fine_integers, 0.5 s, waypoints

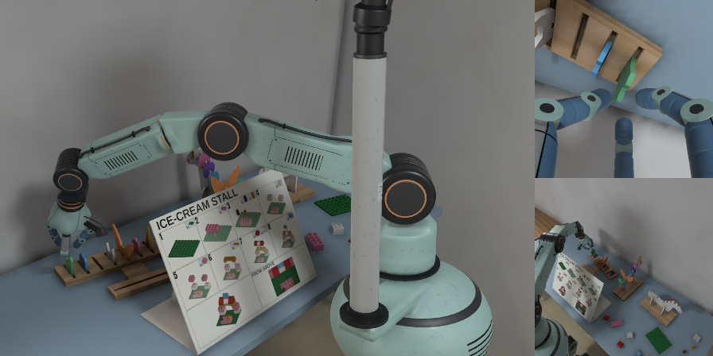R 626 384 97, 34 -8 -94, 20 98 -1, 27, tips 0 -22 146, 18 10 146, -18 11 146. Base. Camera -544 1040 900, 59 -69 -42, -74 -67 6
62615,38377,9660,2733,27753,-623,2659,0,-2167,14635,1838,1046,14627,-1823,1055,14648,0,0,0

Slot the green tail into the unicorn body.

63094,38194,7757,2606,27841,-587,2613,0,-2160,14635,1765,1060,14603,-1835,1053,14644,1,4,0
